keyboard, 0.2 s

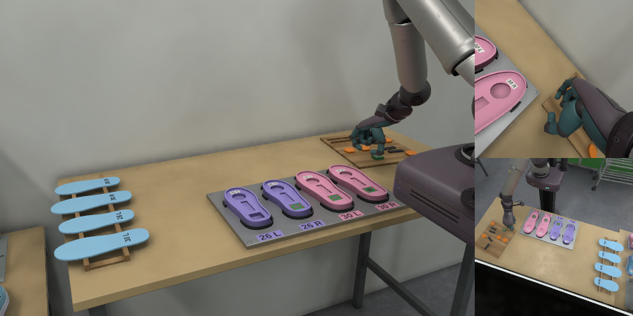R 373 503 1192, 0 100 0, -62 0 78, 18, tips 17 24 106, 17 70 107, 6 44 74, -10 40 66, -22 39 60. Base. Camera 555, 0 40 92, 100 1 0

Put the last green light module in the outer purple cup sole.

> d25 f4 w28 e8
